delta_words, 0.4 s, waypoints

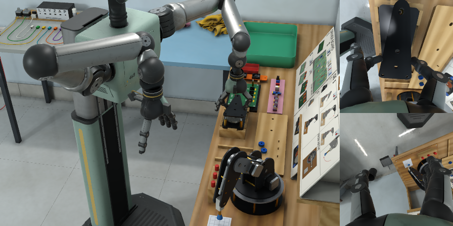R -81 956 1243, 0 100 -1, 54 1 84, 126, tips 0 -75 145, 23 74 147, 0 74 147, -23 74 147. L 235 1252 1811, 0 100 -1, 97 0 -22, 59, tips 0 40 140, 23 -84 143, 0 -37 140, -23 -77 145. Camera 1353, -2 57 82, 100 4 0

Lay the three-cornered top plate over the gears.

R right 0i500500500m500500500 L left 2 down 9 tipaway 0 close 15t500475492i500496497m500537487r500500500
